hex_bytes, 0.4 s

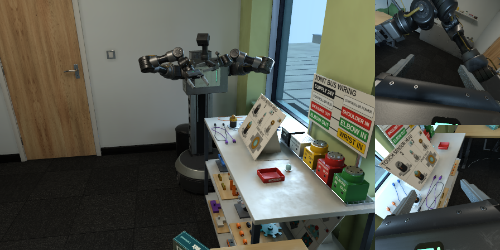R 74 473 1845, 49 57 -65, -80 0 -60, 110. L 91 414 2114, -92 18 -35, -37 -12 92, 110. Base. Camera 1601, -1 38 93, 100 2 0

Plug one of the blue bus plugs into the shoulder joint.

8008008008008008000008008008008008008000007FF800A3C
